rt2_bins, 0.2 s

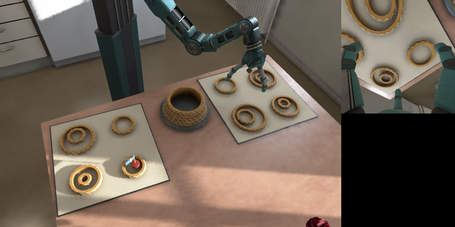R 612 -38 107, 0 0 -100, -90 44 1, 148, tips 0 -93 147, 80 46 147, -80 46 147. Base. Camera 709 -991 948, -29 56 -78, 89 46 0

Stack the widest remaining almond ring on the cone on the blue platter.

0 145 95 115 127 129 114 0 128 128 128 128 128 128 128 128 128 128 128 128
